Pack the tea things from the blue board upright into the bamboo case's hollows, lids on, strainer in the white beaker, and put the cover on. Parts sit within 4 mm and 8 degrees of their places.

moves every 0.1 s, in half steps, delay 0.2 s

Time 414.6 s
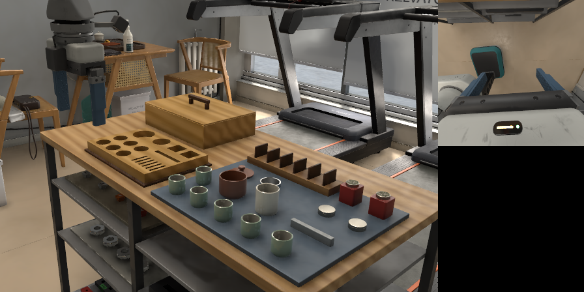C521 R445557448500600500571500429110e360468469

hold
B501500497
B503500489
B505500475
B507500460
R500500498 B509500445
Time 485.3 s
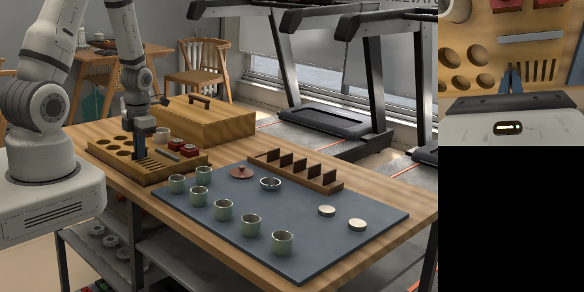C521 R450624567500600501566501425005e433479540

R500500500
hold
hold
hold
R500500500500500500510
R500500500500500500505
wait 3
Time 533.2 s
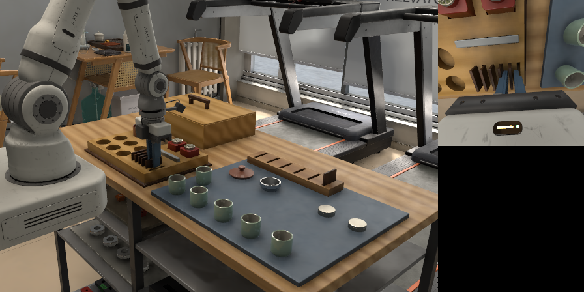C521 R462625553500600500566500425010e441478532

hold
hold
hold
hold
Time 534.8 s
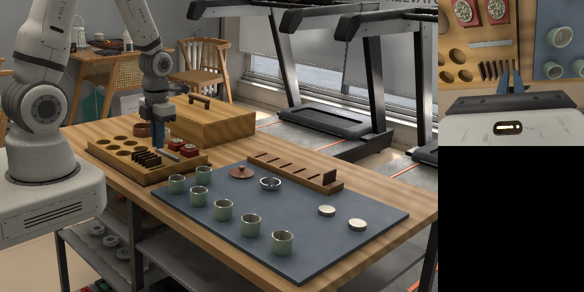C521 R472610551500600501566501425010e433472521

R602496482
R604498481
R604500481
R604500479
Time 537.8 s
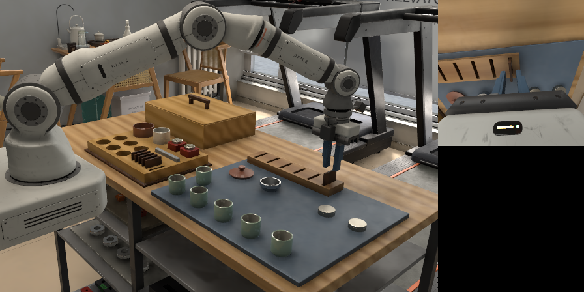C521 R581618531500600500565500424014e496526515

R500516500
hold
hold
hold
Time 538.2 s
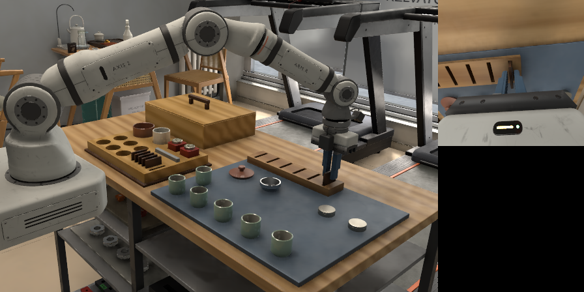C521 R581622531500600500565500424014e497528516

hold
R500500498500500500486
hold
hold
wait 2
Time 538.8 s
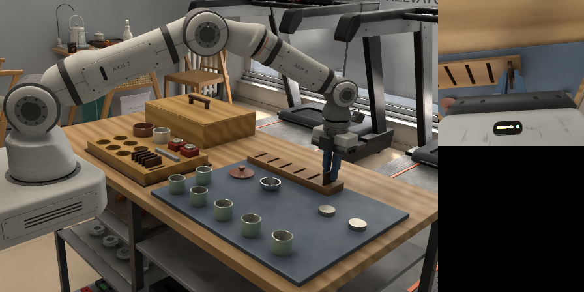C521 R581622531500600500565500424006e497528515

hold
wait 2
R500482500
R500462500
R500448500
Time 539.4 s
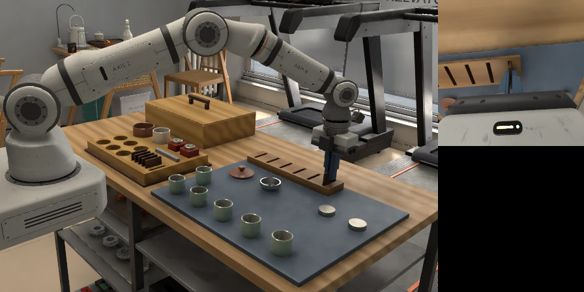C521 R581621531500600500565500424005e497527515

R494446501
R476460504
R451476509
R423486512
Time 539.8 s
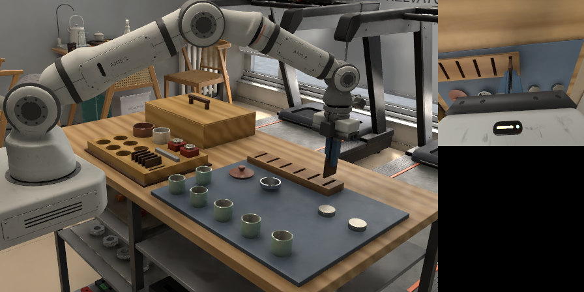C521 R579611531500600500565500424005e494520515

R403490515
R393494517
R389498516
R389500516
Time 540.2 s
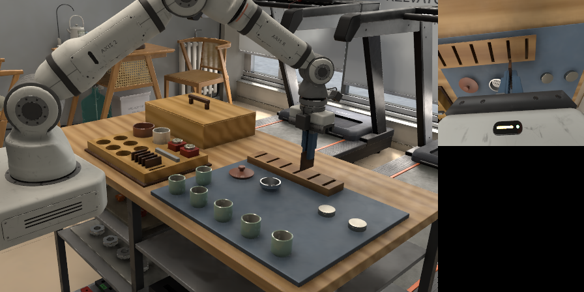C521 R560609535501600500565500424005e482503516

R389498518
R391498517
R391500515
R391500515
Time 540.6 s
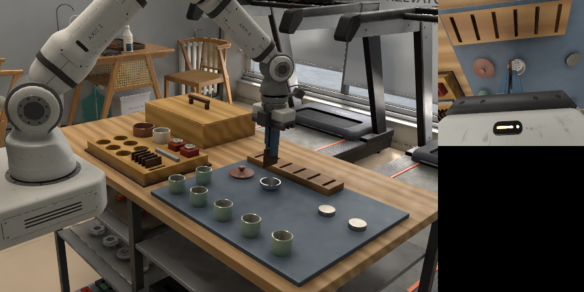C521 R536609538501600500565500424005e468490518

R391500515
R391500517
R391498517
R389498518
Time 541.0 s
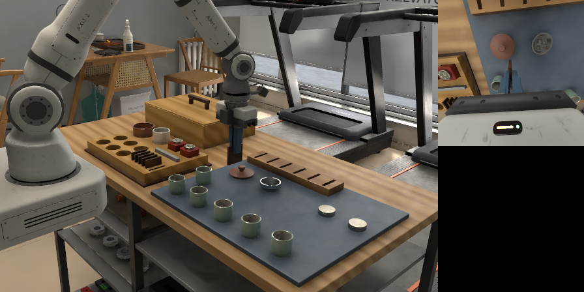C521 R513609542501600500565500424005e455481519

R389500518
R391502517
R393504515
R395508515
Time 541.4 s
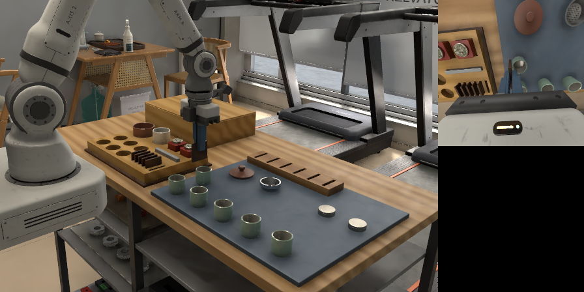C521 R486609546500600500565500424005e442475519

R401514516
R423520514
R451524509
R476522504
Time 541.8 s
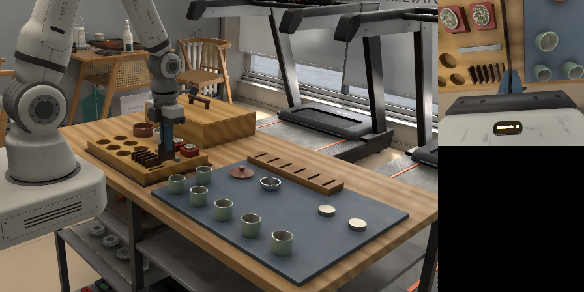C521 R468612549501600500565500424005e433472521

R492514501
R500506500502500500500
R502504500
hold
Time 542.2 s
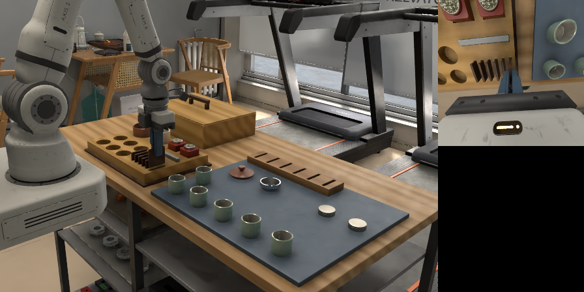C521 R465615549500600500565500424005e435473523

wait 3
R500500500
R500502500
R500506498
R500508500
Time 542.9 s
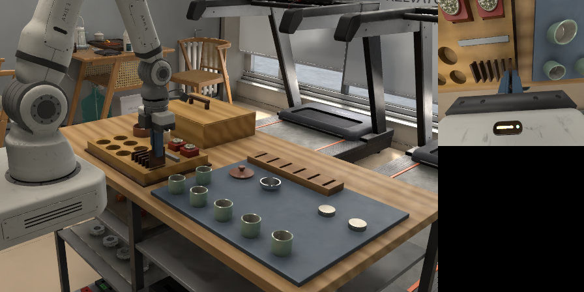C521 R465616549500600501565500424005e435473523

R500508500
R500510500
R500510500
R500510500
